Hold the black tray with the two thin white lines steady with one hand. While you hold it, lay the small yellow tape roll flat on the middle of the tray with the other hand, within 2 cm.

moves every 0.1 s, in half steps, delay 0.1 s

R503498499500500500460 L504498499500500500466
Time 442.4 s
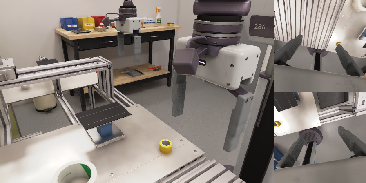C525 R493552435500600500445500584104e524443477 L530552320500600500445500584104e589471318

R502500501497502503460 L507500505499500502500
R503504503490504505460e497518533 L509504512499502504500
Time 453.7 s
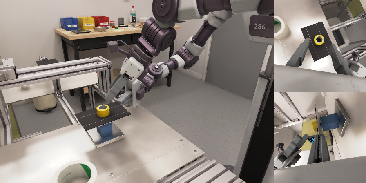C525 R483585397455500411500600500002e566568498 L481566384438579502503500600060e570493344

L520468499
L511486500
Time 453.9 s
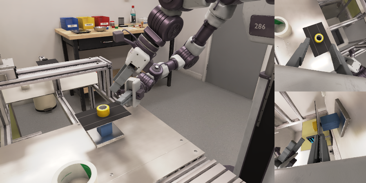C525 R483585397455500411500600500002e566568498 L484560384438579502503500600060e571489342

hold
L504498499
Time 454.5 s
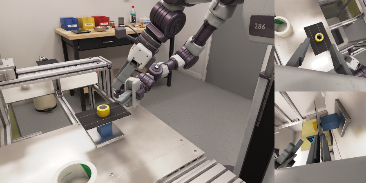C525 R483585397455500411500600500009e566568498 L485559384438579502503500600060e572488341

R504498501
hold
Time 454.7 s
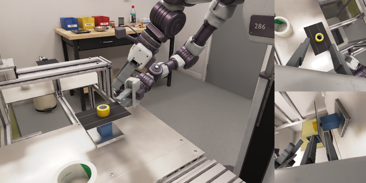C525 R483585397455500411500600500027e566568498 L485559384438579502503500600060e572488341

hold
R504498501
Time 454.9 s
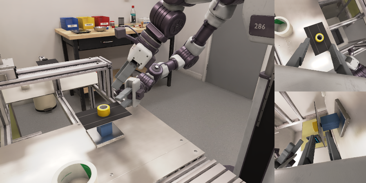C525 R483585398455500411500600500030e566568498 L485559384438579502503500600060e572488341

R511498517
R521496535
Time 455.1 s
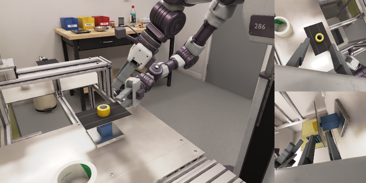C525 R483585398455500411500600500030e566568498 L485559384438579502503500600060e572488341

R532496558
R541498574
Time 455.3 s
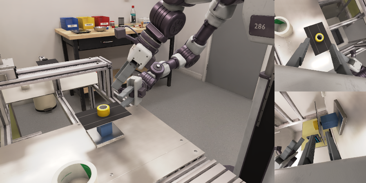C525 R486584403455501411501600500030e568567501 L485559384439579502503500600060e572488341

R542498577
R539498569
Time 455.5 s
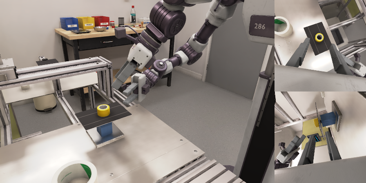C525 R490585411455501411501600501030e573565507 L485559384438579502503500600060e572488341

R527498548
R517498530
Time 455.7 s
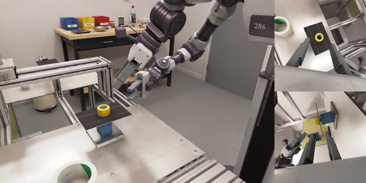C525 R494584418455501411501600500030e577562513 L485558384438579502503500600060e572488341

R509498512
R505498504
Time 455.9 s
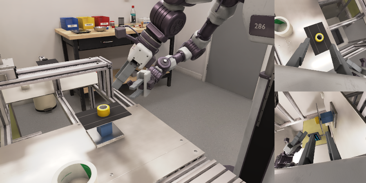C525 R495585421455501411500600500030e579561516 L485559384438579502503500600060e572488341

hold
R503498499
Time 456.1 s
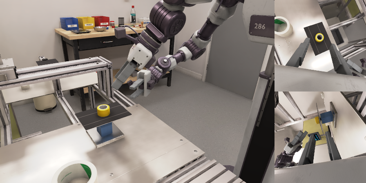C525 R495584421455500411500600500030e580561516 L485559384439579502503500600060e572488341

hold
R503498499
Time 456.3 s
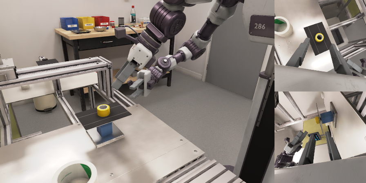C525 R495584421455500411500600500030e580561516 L485559384439579502503500600060e572488341

hold
hold
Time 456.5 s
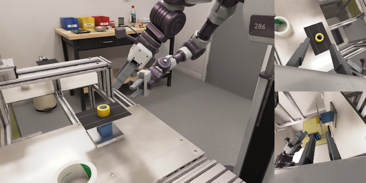C525 R495584421455500411500600500030e580561516 L485559384438579502503500600060e572488341

hold
hold
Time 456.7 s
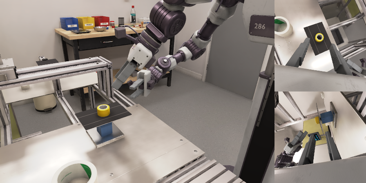C525 R495584421455500411500600500030e580561516 L485559384439579502503500600060e572488341

done
